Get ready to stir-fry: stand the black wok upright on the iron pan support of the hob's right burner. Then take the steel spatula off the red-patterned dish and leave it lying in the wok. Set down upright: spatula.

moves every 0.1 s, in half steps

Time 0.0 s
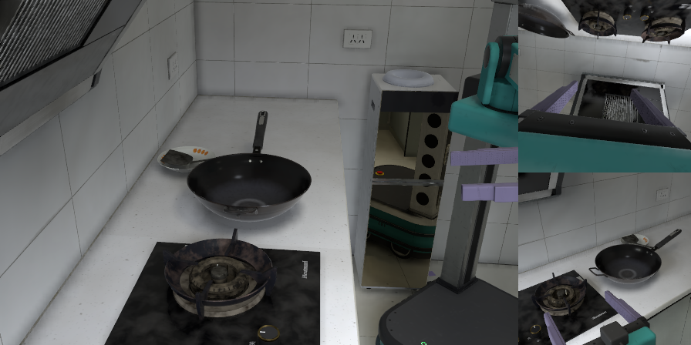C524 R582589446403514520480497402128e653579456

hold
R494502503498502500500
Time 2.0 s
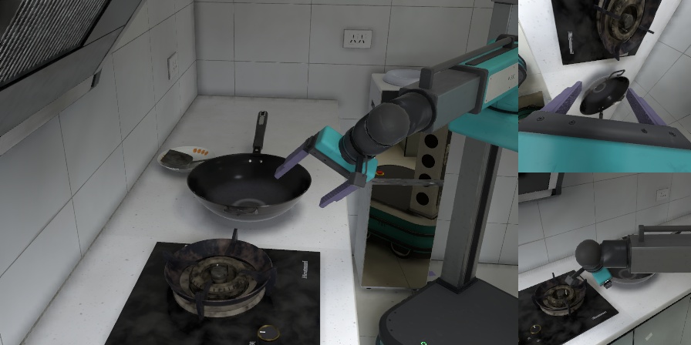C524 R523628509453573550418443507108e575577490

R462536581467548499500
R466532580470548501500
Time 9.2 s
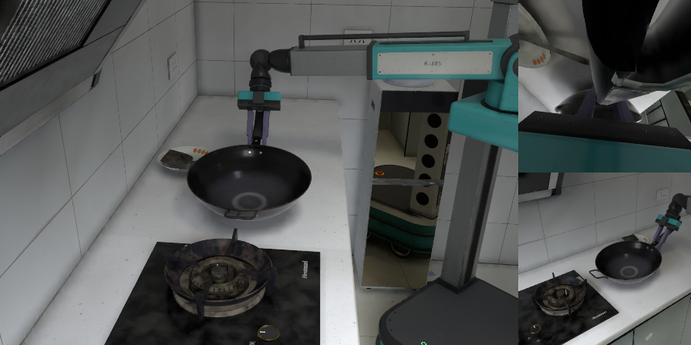C524 R501651622494584446599500490032e529593653

R497406466476500504500
R497400468
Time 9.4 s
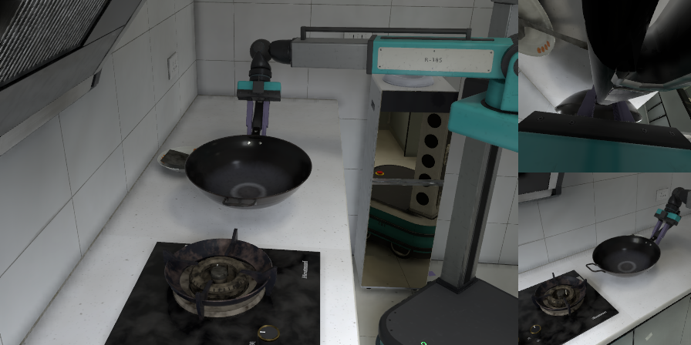C524 R501642618494582443599500490032e529585651

R496414474
R494432475
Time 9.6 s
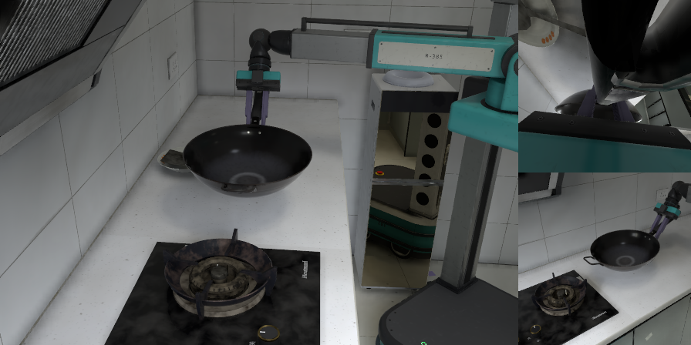C524 R500635616494582442599500490032e528579650

R499454478482500503500
R500468486
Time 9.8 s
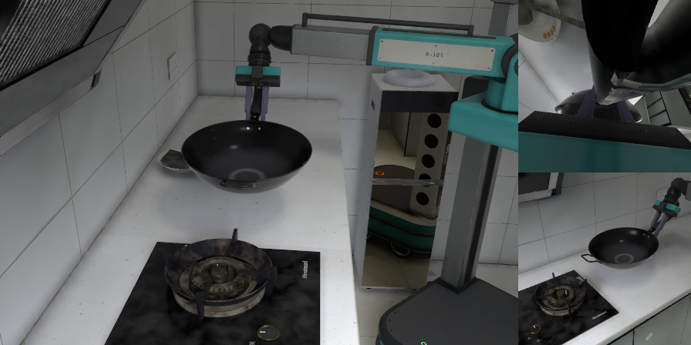C524 R500631614494581442599500490032e528575648

R501478492
hold
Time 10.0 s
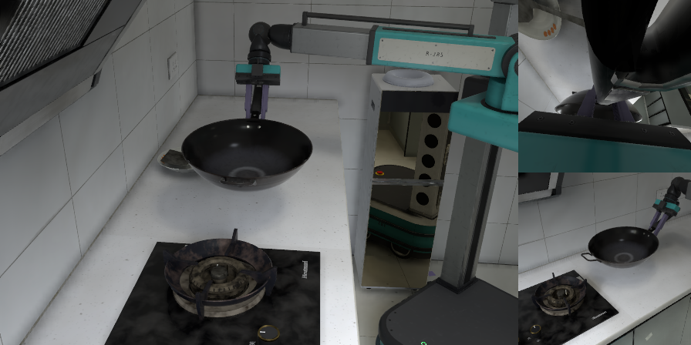C524 R500630614494581442599500490032e528574648

hold
hold
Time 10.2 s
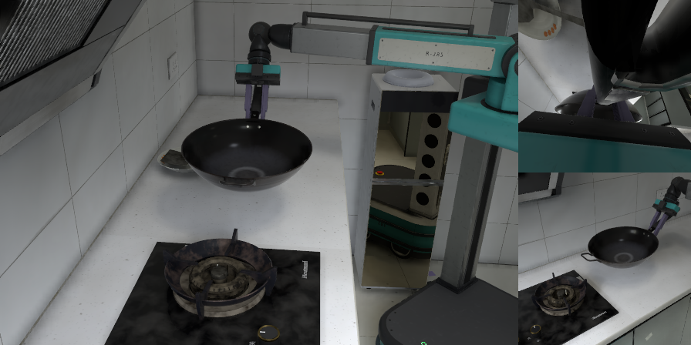C524 R500630614494581442599500490032e528574647

R502490498476500502500
R502490498474500502500
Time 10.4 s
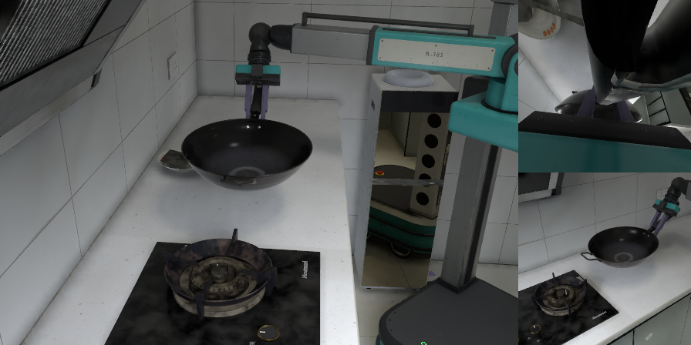C524 R500631614494580440599500490032e528574648

R501488492474500502500
R500488484
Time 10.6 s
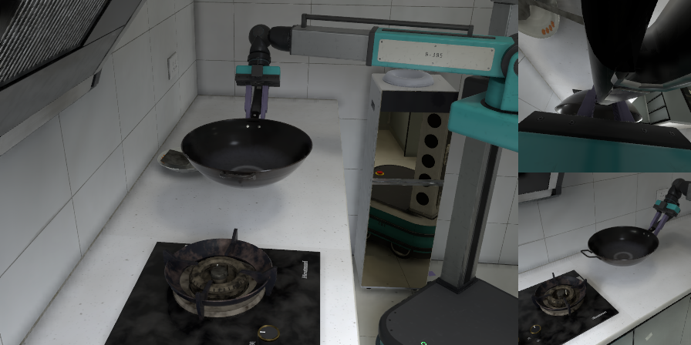C524 R500631614494579438599500490032e528576650

R497488466480500503500
R492488447480500503500
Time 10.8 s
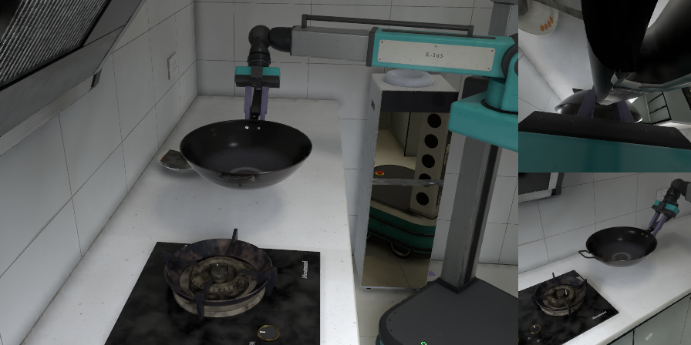C524 R499631610493578438599500490032e528576648

R488486425478500501500
R486488407478500501500
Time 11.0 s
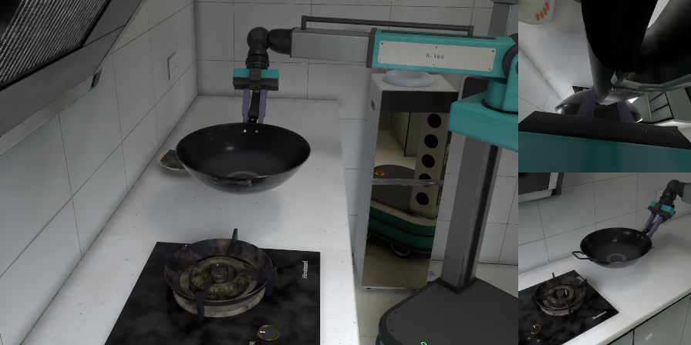C524 R498631602493578437599500489032e527576642

R486488395
R483488391
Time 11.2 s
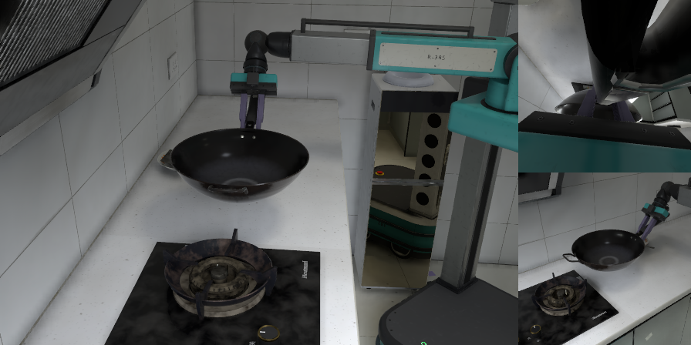C524 R496631591493578437599500489032e526577633

R482486387
R482486387478498501500
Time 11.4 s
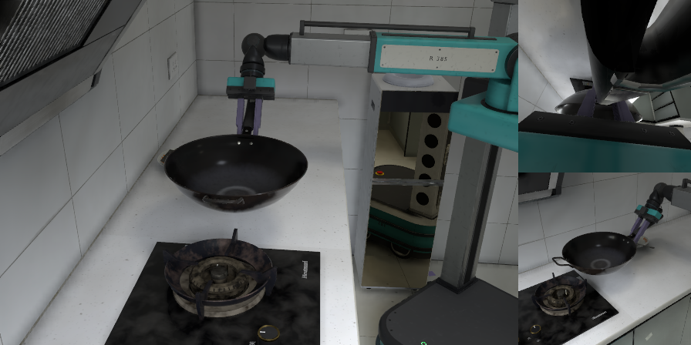C524 R494631580493578437599500489032e524576623

R483486389
R483486389
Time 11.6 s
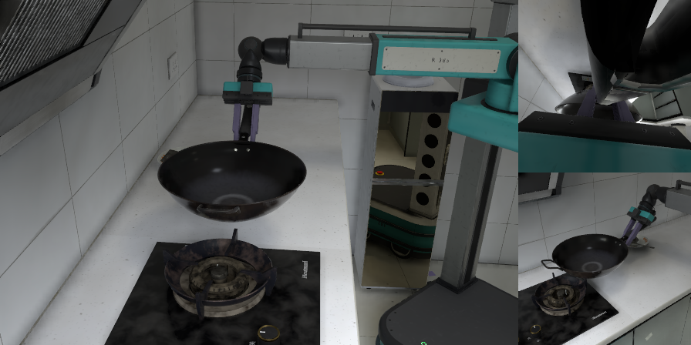C524 R492631568493577437599499489032e523577614

R483488389
R482488387
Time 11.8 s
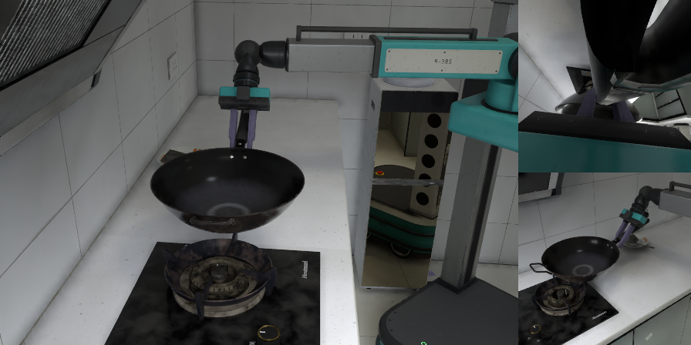C524 R490631557493577437599499489032e521577604

R483486389
R483486393
